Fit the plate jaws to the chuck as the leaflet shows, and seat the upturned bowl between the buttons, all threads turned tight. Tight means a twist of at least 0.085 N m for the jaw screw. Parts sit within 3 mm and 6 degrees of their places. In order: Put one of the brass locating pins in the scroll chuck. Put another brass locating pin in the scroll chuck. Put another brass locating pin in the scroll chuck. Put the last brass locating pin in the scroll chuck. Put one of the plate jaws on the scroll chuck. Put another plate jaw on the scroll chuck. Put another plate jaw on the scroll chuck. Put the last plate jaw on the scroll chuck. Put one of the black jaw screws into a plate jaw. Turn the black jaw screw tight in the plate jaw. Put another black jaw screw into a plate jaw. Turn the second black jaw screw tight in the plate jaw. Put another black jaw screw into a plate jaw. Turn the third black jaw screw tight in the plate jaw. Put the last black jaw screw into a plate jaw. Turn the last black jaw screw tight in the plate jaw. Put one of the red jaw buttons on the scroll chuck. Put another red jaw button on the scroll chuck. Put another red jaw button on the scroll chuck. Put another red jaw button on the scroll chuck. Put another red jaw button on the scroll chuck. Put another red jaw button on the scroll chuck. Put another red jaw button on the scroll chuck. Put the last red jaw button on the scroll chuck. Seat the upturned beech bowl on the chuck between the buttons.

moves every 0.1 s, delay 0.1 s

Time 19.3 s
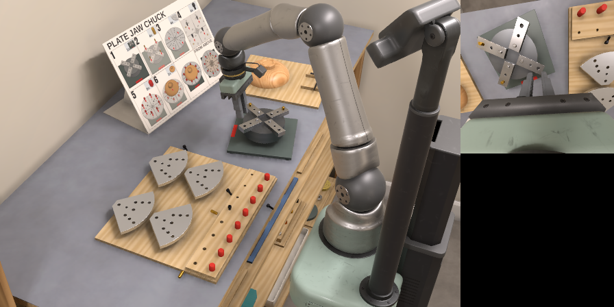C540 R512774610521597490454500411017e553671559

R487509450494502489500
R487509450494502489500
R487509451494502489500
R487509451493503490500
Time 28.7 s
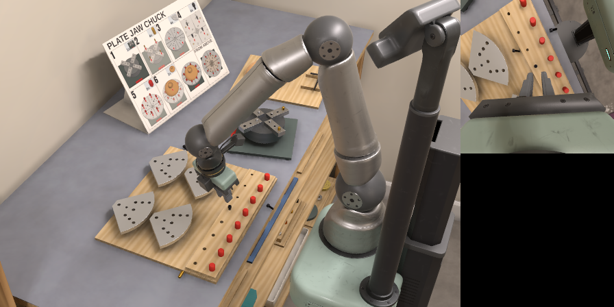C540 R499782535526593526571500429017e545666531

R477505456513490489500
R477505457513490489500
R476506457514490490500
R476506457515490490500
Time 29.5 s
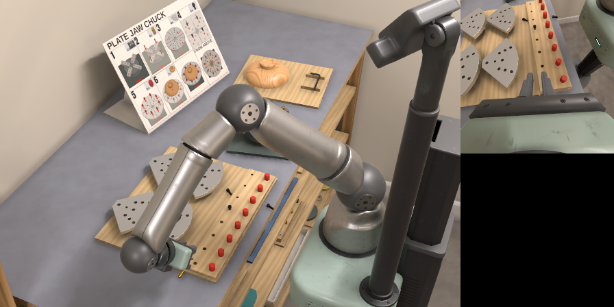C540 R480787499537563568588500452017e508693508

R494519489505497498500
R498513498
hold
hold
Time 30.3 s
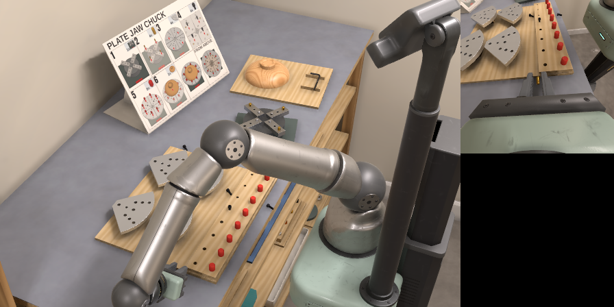C540 R476794492535554576591500458017e502705498

R500514500
R500511500
R500506500
hold
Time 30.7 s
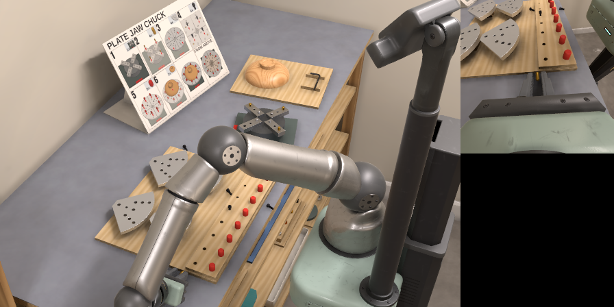C540 R476799492534554577591500459016e501707497

R500501500500500500484
hold
hold
hold
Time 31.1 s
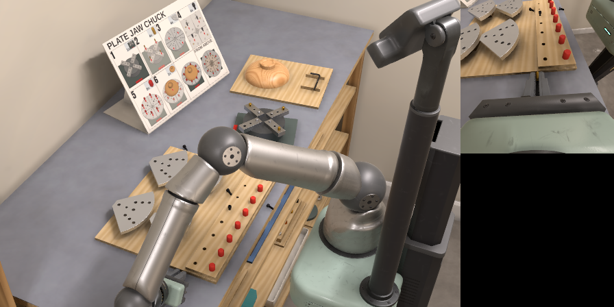C540 R476799491534554577591500459007e501707497

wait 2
R500490503499500501500
R502480507498501501500
R507478522493504503500e513469529
R511483536488507506500e519460544
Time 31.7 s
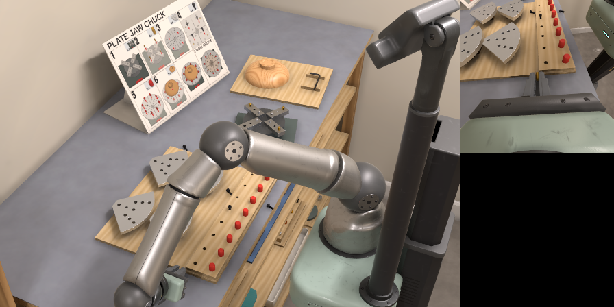C540 R476794493534555576591500459007e503703499

R515487544486508507500
R516491545485508507500
R515492545485509508500
R514492545486509509500
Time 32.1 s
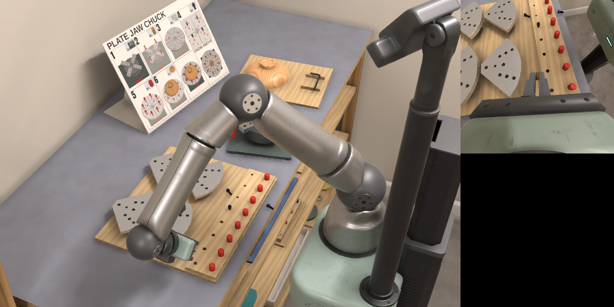C540 R482789510535573559586500449007e514686518

R514492544487509509500
R515492545487509510500
R515492545487508510500
R515492545487508510500
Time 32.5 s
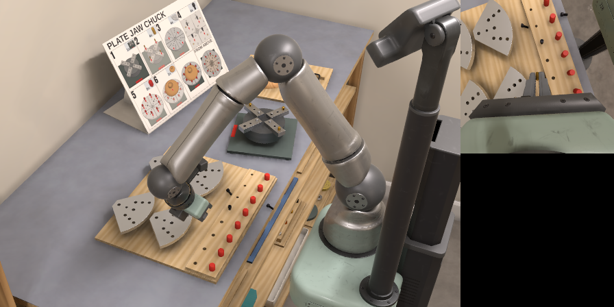C540 R490785533529589535577500436007e538669534

R515492545488508511500
R515492545488509512500
R515492545489509512500
R515492545489508512500
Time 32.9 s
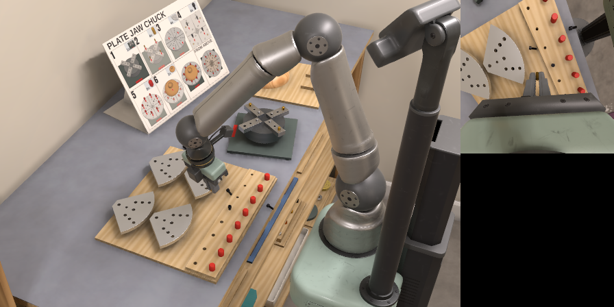C540 R495782550517597517569500428007e552664537

R515492545489508512500
R515493546490509513500
R514493546491509513500
R515492545491508514500
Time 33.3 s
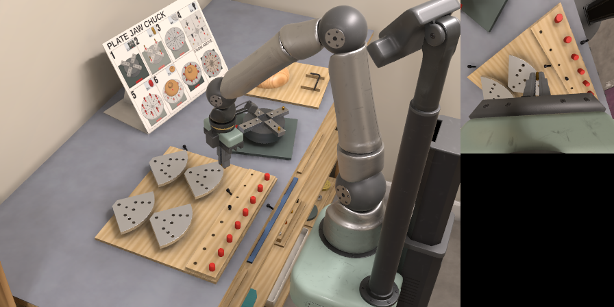C540 R503778573497600498558500418007e566661540

R515492546491508514500
R515492546491508515500
R515492546492509515500
R516493547493509515500
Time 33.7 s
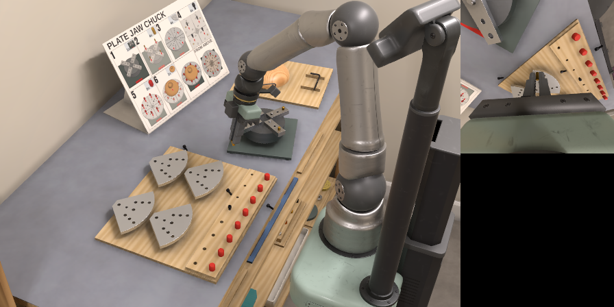C540 R509775591477596487548500412007e570662546

R515495546493508516500e519511531
R514498543494508515500e520513533
R510506529496506510500
R504514513498503505500
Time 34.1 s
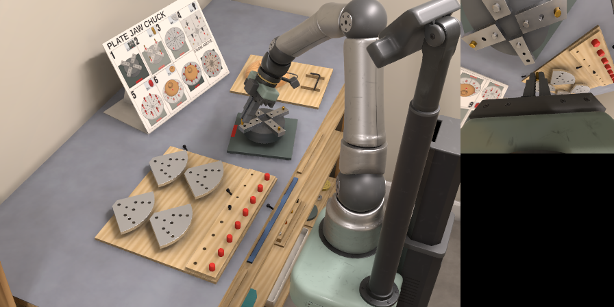C540 R516773611453587482536500407007e578666559

R501512504
hold
R500500500
hold
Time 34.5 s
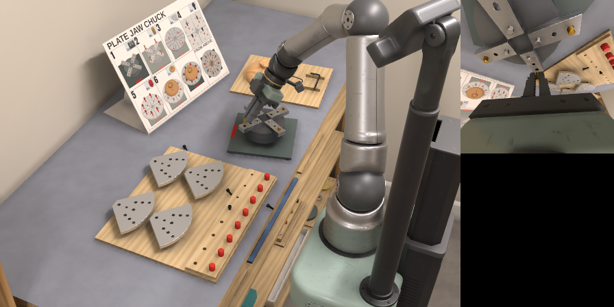C540 R517777615449584482534500406007e580669564

hold
hold
hold
R499502500501500497500
R499504500502500495500
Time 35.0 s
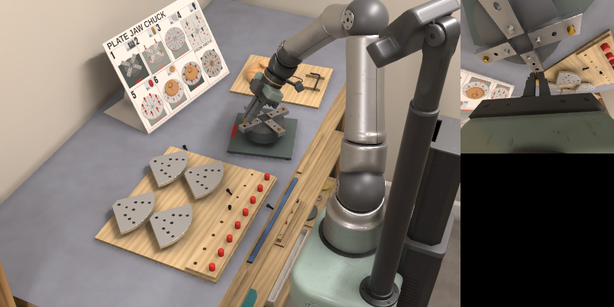C540 R517777615450585482534500406007e580669564

R499505500502500494500
R500506500502500495500
R500506500
R500507499
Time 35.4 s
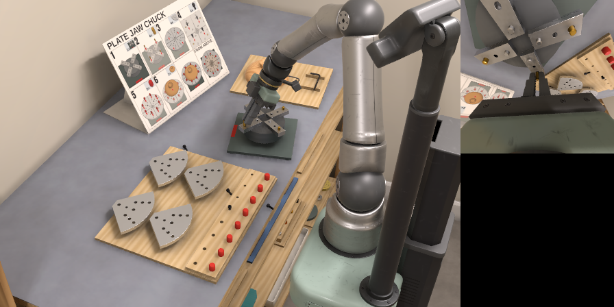C540 R517779615456589485534500406007e577669564

hold
hold
hold
hold
R500500500500500500510
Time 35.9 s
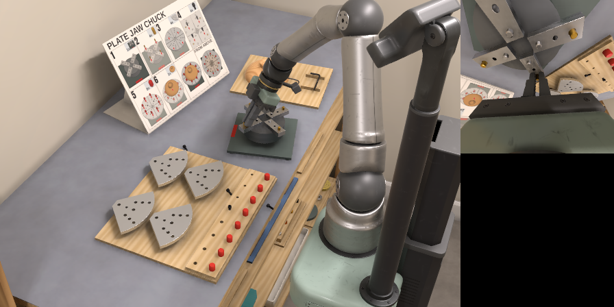C540 R517781615456589485534500406007e577669565

hold
hold
hold
hold
hold
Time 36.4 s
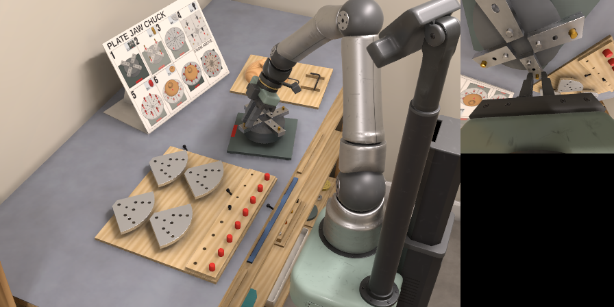C540 R517781615456589485534500406017e577669565

R498489498500499499503
R495480493500496498521
R487486478502490495500
R478497464504483491518
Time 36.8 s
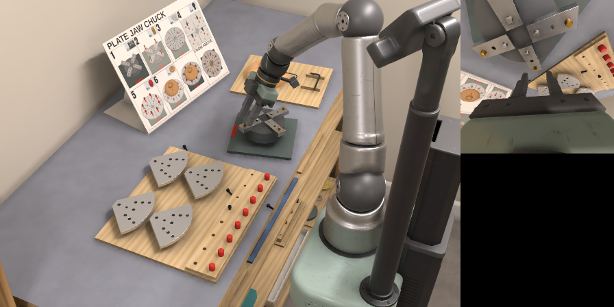C540 R515775612459590483538500407038e576667562

R473504457506480489500
R474507457507480490517
R474507458508480491500
R474507458508480491518
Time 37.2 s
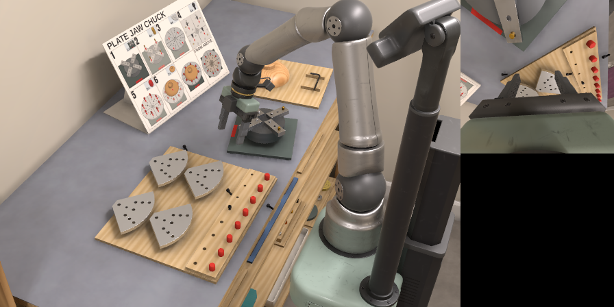C540 R504777594479596483563500423073e568665555

R474507458509480492500
R474508458509481492517
R475510458509481493500
R477513462509482495500
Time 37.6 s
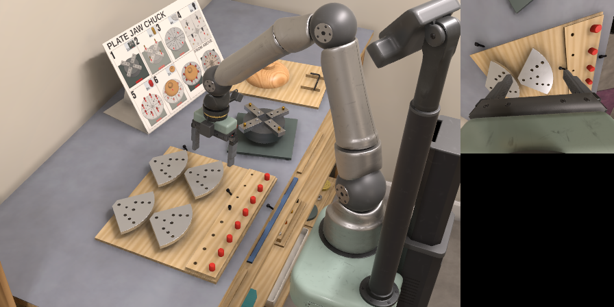C540 R492781575495600492584500445108e559665549

R485516475506488497500
R492518488503495499500
R497512497
R499504499500499500500
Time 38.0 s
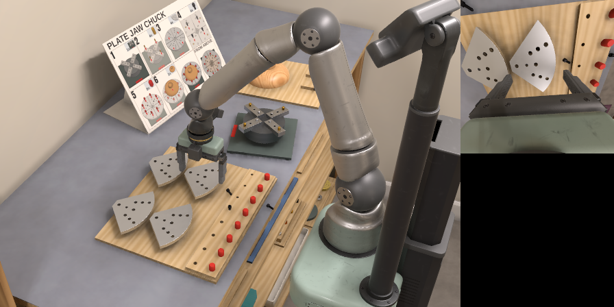C540 R486788566500600500591500459108e551667548

hold
hold
hold
R500505495
R499511490500501500500
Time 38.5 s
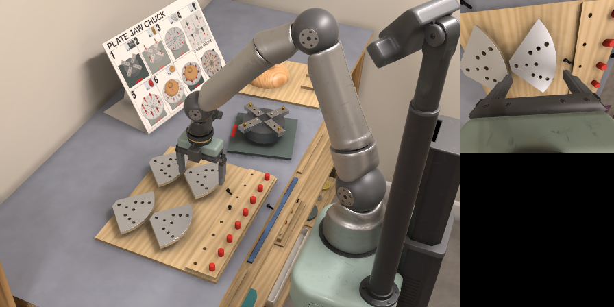C540 R486788565500600500591500459108e550668549

R499514492
R500513497
R503508498
R506503497
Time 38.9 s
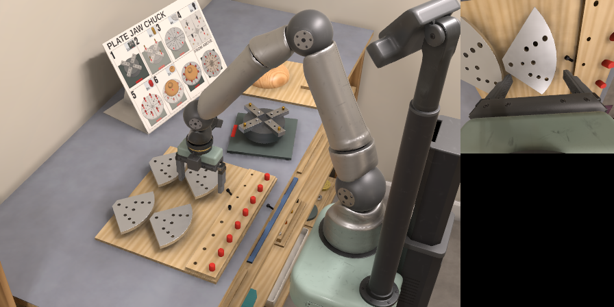C540 R486793563500600500591500458108e547669550

R507500497
R507500498
R504500499
hold
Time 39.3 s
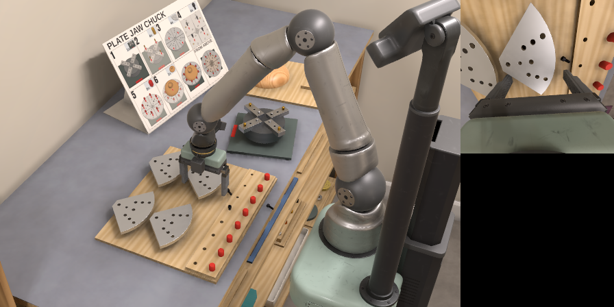C540 R489794561500600500591500458108e548668549

hold
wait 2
R498500502500499500500
R495500505500498500500
R494500506500498500500
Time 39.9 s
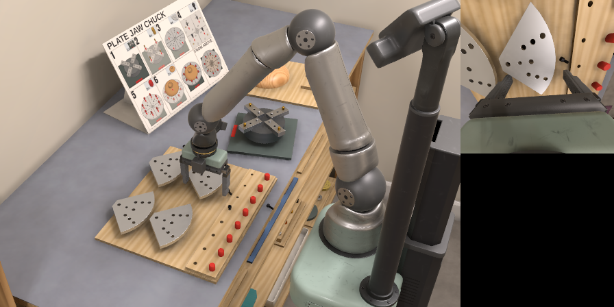C540 R488794562500600500591500459108e548669549

R496500507
R501500510
R505500514
R506500515
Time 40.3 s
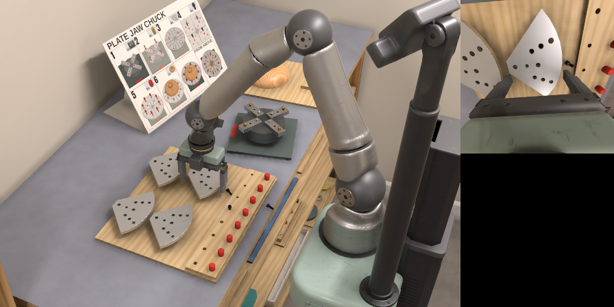C540 R487794565500600500592500461108e547669551

R505500514
R503500508
hold
R500500500
